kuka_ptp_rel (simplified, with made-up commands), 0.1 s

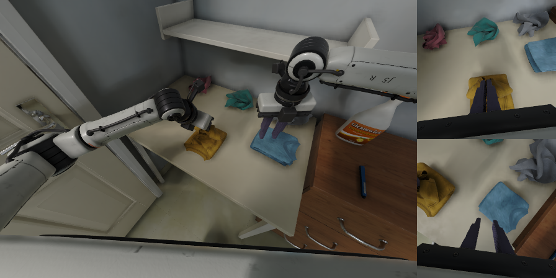R joints 98 42 -96 106 -92 88 -117, 472 -188 937, 12 -7 -99, 2 -100 7, 32. L joints 60 30 -67 108 42 -73 42, 553 31 897, 55 -31 -78, -49 -87 0, 4. Torso joints 346. Base. Head 3 52. Camera 146 4 1308, 62 3 -78, 5 -100 0

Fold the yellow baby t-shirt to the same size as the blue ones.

L: PTP_REL {A1 -0.23, A2 0.44, A3 -0.03, A4 0.59, A5 0.61, A6 -0.61, A7 0.06}
L: GRIP(3.3)
